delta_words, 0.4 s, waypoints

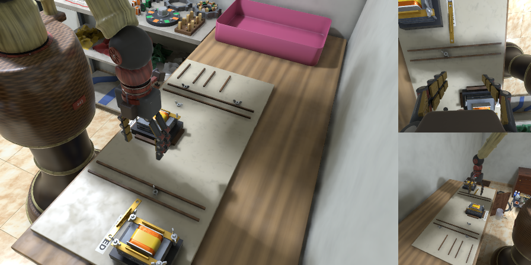R -116 575 509, 0 100 1, -89 0 45, 92. Base. Camera 692, 3 72 69, 100 -4 0

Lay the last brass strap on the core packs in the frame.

R left 15 down 1 near 94 cw 1 close 54 B500500500
